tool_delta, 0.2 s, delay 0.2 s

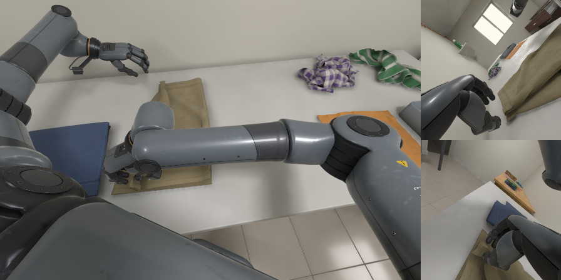R -216 465 208, -3 100 0, -99 -3 -10, 19, tips 17 29 124, 25 64 125, 6 64 125, -14 64 121. L -266 408 614, 43 87 24, -89 45 -2, 36, tips 16 -21 124, 26 -73 125, 6 -73 124, -15 -73 121. Base. Head 22 54. Camera 1310, 0 81 58, 100 0 0

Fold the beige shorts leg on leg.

R501510491500500500510t500496500i500505500m500505500r500506500 L500500500500500500501t500500500i500500500m500500500r500501500 E500500
